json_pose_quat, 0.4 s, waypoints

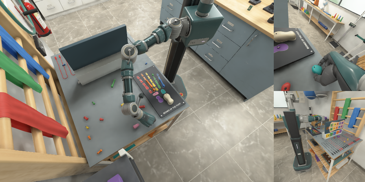R 527 -401 817, -16 13 -98, 60 80 1, 14, tips 15 26 124, 16 68 125, 7 43 73, -10 40 65, -22 39 59. Base. Camera 781 -508 1692, -48 6 -88, 16 99 -2
{"arm": {"position": [0.527, -0.401, 0.817], "rotation": [0.098, -0.313, -0.944, -0.037], "gripper": 0.014, "thumb": [0.015, 0.026, 0.124], "index": [0.016, 0.068, 0.125], "middle": [0.007, 0.043, 0.073], "ring": [-0.010, 0.040, 0.065], "little": [-0.022, 0.039, 0.059]}, "base": [0.000, 0.000, 0.000]}

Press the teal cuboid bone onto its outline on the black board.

{"arm": {"position": [0.518, -0.393, 0.851], "rotation": [0.098, -0.271, -0.957, -0.031], "gripper": 0.000, "thumb": [0.015, 0.039, 0.121], "index": [0.017, 0.055, 0.122], "middle": [0.007, 0.043, 0.068], "ring": [-0.010, 0.040, 0.061], "little": [-0.021, 0.040, 0.056]}}
